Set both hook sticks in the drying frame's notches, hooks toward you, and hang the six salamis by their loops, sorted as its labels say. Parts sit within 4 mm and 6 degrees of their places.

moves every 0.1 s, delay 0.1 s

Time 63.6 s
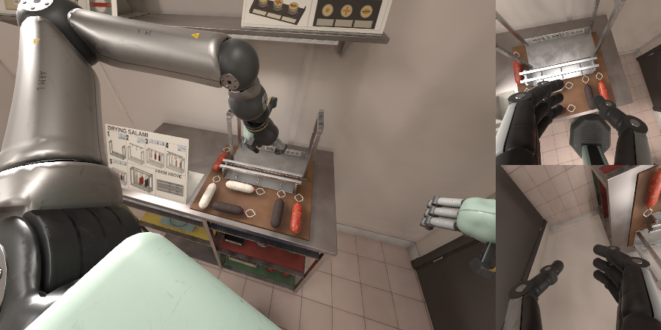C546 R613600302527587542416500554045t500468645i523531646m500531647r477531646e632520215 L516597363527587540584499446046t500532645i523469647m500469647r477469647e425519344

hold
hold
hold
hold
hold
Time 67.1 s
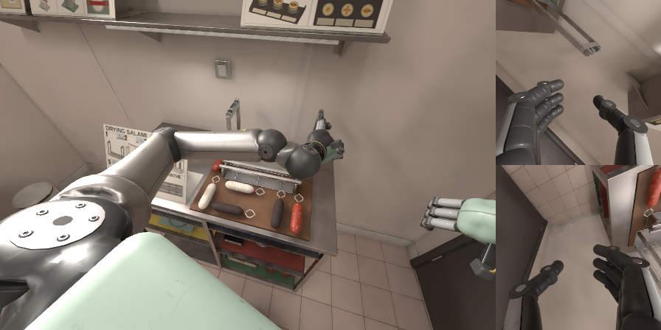C546 R613600301527587541416501554045t500468645i523531646m500531647r477531646e633520212 L564590368559529575467424555046t500532645i523469647m500469647r477469647e446584349

L492513495461461457500e533543477
L485521494460461462500
L482521494464466467500
R498499499 L481515498470471471500e515535470
L480508504476477476500e510532470
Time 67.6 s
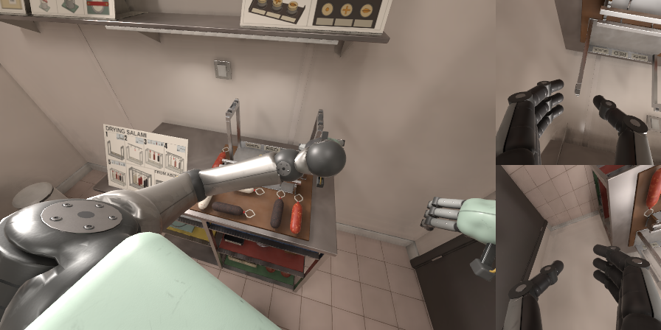C546 R613600301527587541416501554045t500468645i523531646m500531647r477531646e632520212 L557600367531556577405521524046t500532645i523469647m500469647r477469647e461610335

L478507508480480479500e506528471
L475508510482481481500e503523473
L471512511483481482500e501522472
L469516511484480484500e500520473
L467519511484480486500e500517473
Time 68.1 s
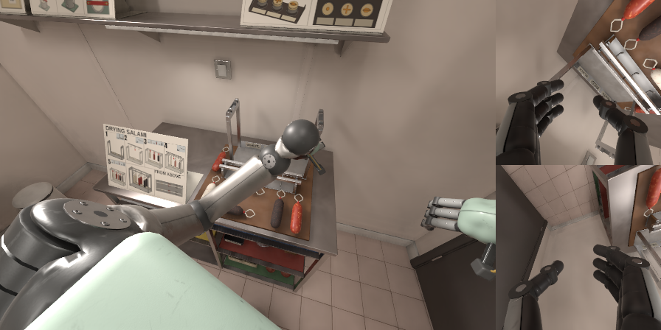C546 R613600301527587541416501554045t500468645i523531646m500531647r477531646e632519212 L544606372529571564421556475046t500532645i523469647m500469647r477469647e464625318

L466521509485481488500e499514475
L465523507486481490500e497513476
L465523505487482491500e497512477
L467522503488484492500e497510479
L469522501490485494500e497509481
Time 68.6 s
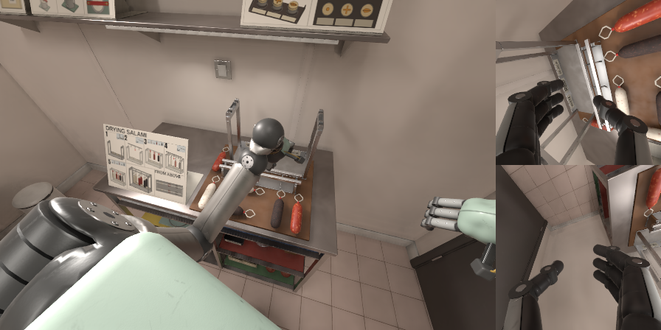C546 R613600301527587541416501554045t500468645i523531646m500531647r477531646e633520212 L526618377526581552449557436046t500532645i523469647m500469647r477469647e464634303

L472520500491486495500e497507483
L474519499492487496500e497505485
L478516498493490497500
L481513498495492498500
L485509498496493498500
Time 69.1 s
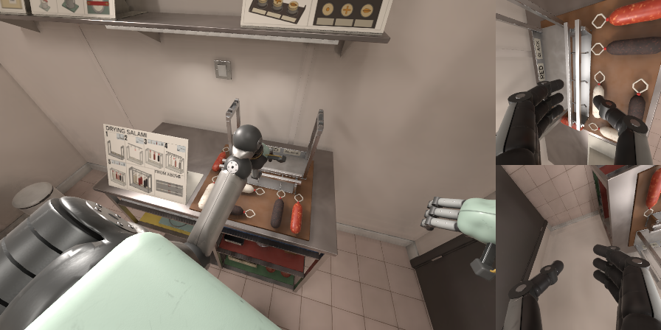C546 R613600301527587541416501554045t500468645i523531646m500531647r477531646e633520212 L512629376522587545471549418046t500532645i523469647m500469647r477469647e463638293

L490506498497495499500
L495503498
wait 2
L499499500
hold
L499501501t500498500i500503500m500503500r500503500
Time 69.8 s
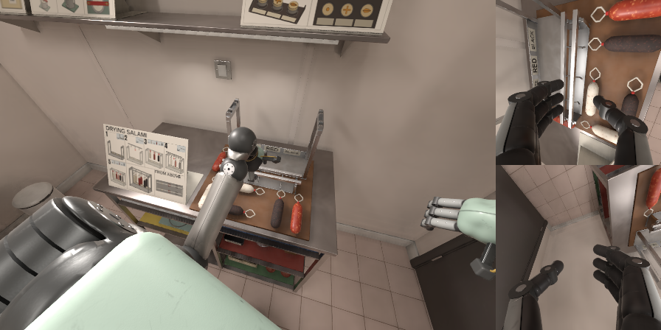C546 R613600301527587541416501554045t500468645i523531646m500531647r477531646e633520212 L508631376521588543477547415046t500532645i523469647m500469647r477469647e461638291

L500506505t500494500i500506500m500506500r500505500
L500514510500499500500t500491500m500509500r500505500
L501524519t500495500i500505500m500505500r500505500
L501532525500499501500t500495500i500505500m500505500r500505500
L503536528499499503500t500496500i500505500m500504500r500505500
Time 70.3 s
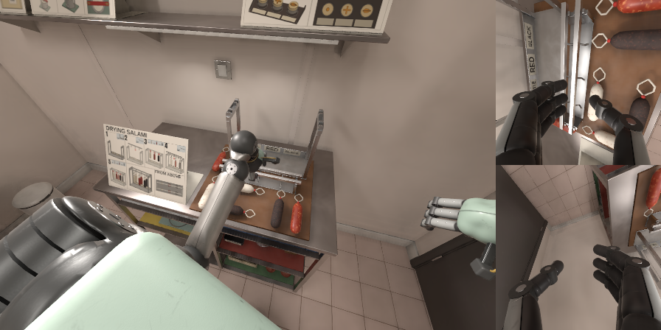C546 R613600301527587541416501554045t500468645i523531646m500531647r477531646e633520212 L509638381520588543477547415033t500526645i523475647m500476647r477474647e462638291

L504537528497499504500t500495499i500502499m500503499r500502499
L505534524496498505500t500499500i500501500m500501500r500501500
L504530519495498505500t500498500i500501500m500501500r500501500
L503524513496499504500t500494498i500504499m500503499r500504499
L502517508498500502500t500499500i500501500m500501500r500502500
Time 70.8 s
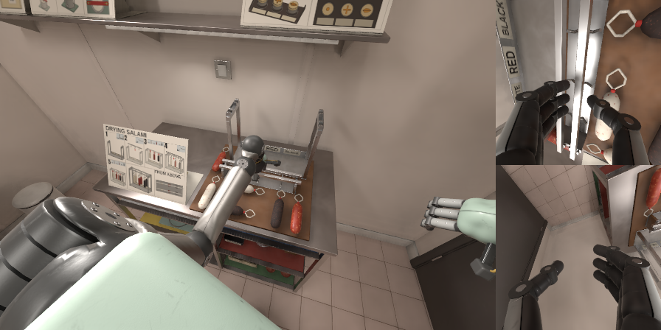C546 R613600301527587541416501554045t500468645i523531646m500531647r477531646e633520212 L511659396511593536476538410026t500522645i523478647m500479647r477478647e464635299

L501511504t500501500r500501500
L500506501500500500500t500502501
L500502500
hold
hold
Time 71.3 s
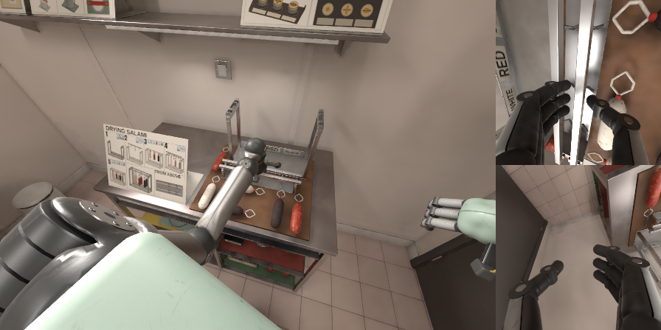C546 R613600301527587541416501554045t500468645i523531646m500531647r477531646e633520212 L512663398510593535476536410024t500522645i523480646m500480646r477480646e465635301

hold
hold
hold
L498500500
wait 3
Lt500496500i500504500m500504500r500504500
Lt500495500i500505500
Lm500505500r500505500
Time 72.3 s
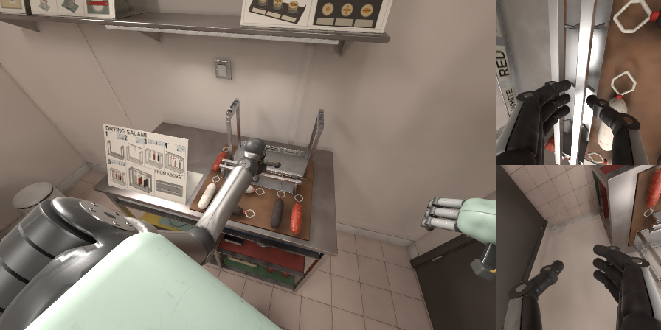C546 R613600301527587541416501554045t500468645i523531646m500531647r477531646e633520212 L512664398510593535476536410023t500522645i523480646m500480646r477480646e465634301

Lt500495500i500505500m500505500r500505500
L499499500t500501500i500505500m500505500r500505500
Li500505500m500505500r500505500
Li500505500m500505500r500505500
Li500501500m500505500r500505500
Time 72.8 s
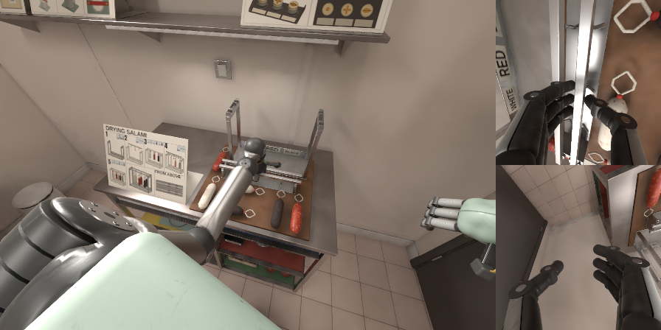C546 R613600301527587541416501554045t500468645i523531646m500531647r477531646e633520212 L512663398510593535476536410014t500519645i523488647m500488647r477488647e465634301

Li500499500m500499500r500505500
Lt500497499i500502499m500501499r500501499
Lt500492498i500504499m500503499r500502499
Lt500488496i500506498m500506498r500504498
L499496499r500505498
L499492499i500506498m500506498r500506498
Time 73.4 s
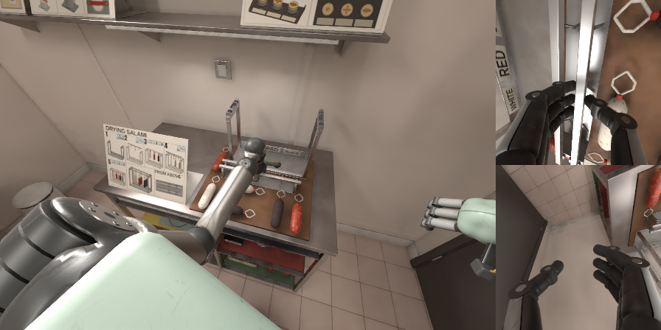C546 R613600301527587541416501554045t500468645i523531646m500531647r477531646e633520212 L512663398510593535476536410011t500518645i523489646m500489647r477490647e465634301

L499483499500500500500
L499473497t500490496
L500462497503500499500
L500455497506500498500
L502451499509500498500
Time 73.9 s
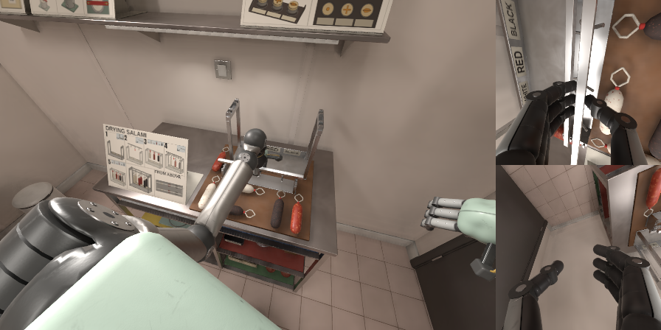C546 R613600301527587541416501554045t500468645i523531646m500531647r477531646e633519212 L512650397511592538476539411010t500518645i523490646m500490646r477490647e465634303

L504450502511499497500
L507449504512499496500
L508449505512500497500
L508450505513500497500
L508449505513500496500
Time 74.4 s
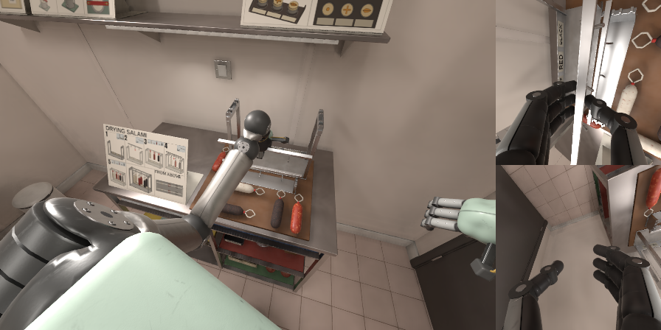C546 R613600301527587541416501554045t500468645i523531646m500531647r477531646e633520212 L516622399515581557479559422010t500518645i523490646m500490646r477490647e461631310

L509451509511500496500
L509454515510500497500
L510462523507500499500
L511469532503500499500
L512480539
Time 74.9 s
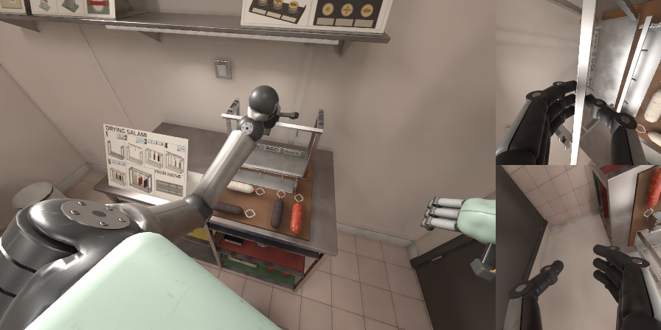C546 R613600301527587541416501554045t500468645i523531646m500531647r477531646e633520212 L521598408518569570482572433010t500518645i523490646m500490646r477490647e463622322

L512488545499500500500
L511495546497500501500
L512499546497500501500
L510501541497500501500
L508503534497500501500
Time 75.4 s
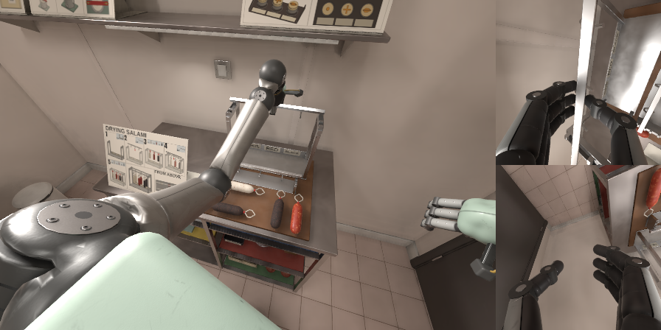C546 R613600300527587541416501554045t500468645i523531646m500531647r477531646e632519211 L528595433517573566482569429010t500518645i523490646m500490646r477490647e476607333

L506503524497501500500
L503503514
L501501505500500500500
L499500501
hold
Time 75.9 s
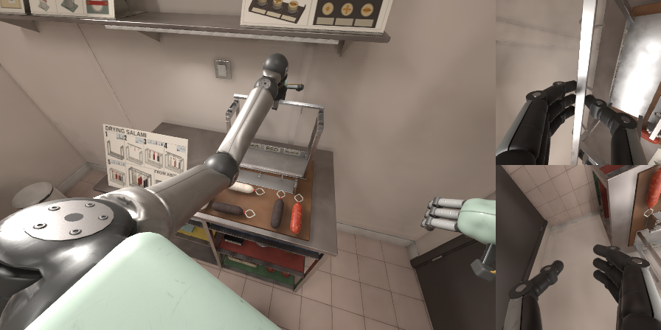C547 R613600300527587541416501554045t500468645i523531646m500531647r477531646e632519211 L530596443517576563481566427010t500518645i523490646m500490646r477490647e481598338

hold
L499500499498500500500
L499501500496500501500
L500502501493500502500
L500504501491500502500
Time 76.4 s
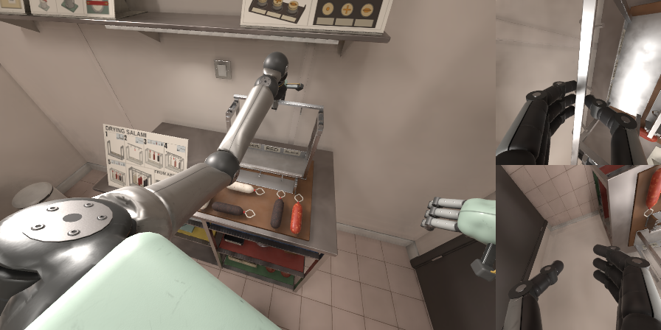C546 R613600300527587541416501554045t500468645i523531646m500531647r477531646e632519211 L530597444516578560481562424010t500518645i523490646m500490646r477490647e482596339

L500506501490500502500
L500507500490500502500
L499507500492500502500
L499506499495500501500
L498504499496500501500
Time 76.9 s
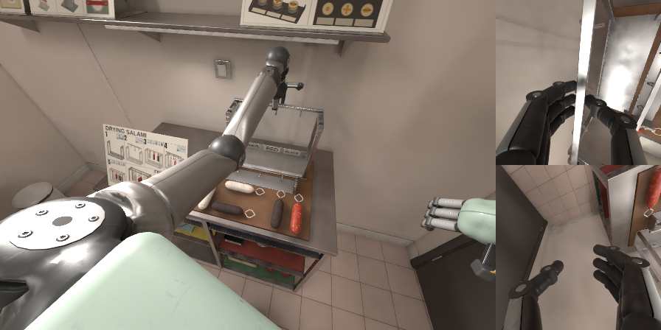C547 R613600300527587541416501554045t500468645i523531646m500531647r477531646e632519211 L531602445513588546479548415010t500518645i523490646m500490646r477490647e486586342

L499502499
hold
hold
hold
L498500498t500492497i500504498m500504498r500504498
L498501498t500497499i500501499m500501499r500501499
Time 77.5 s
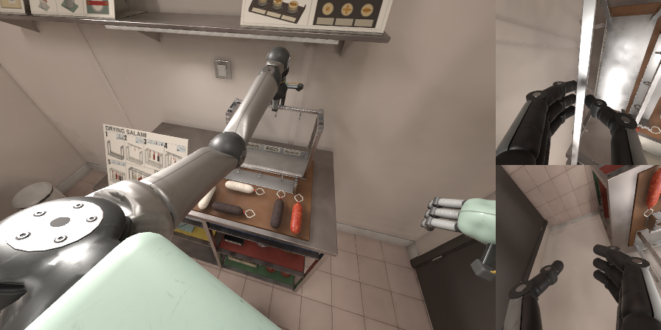C546 R613600300527587541416501554045t500468645i523531646m500531647r477531646e632519211 L531603445513589543478545413010t500518645i523490646m500490646r477491647e487583343

Lt500501500i500499500m500499500r500499500
L499498498
L498495496502500499500t500501500i500499500m500499500r500499500
L498492494505500498500t500501500i500499500m500499500r500499500
L495489487509500497500t500503500i500497500m500497500r500497500
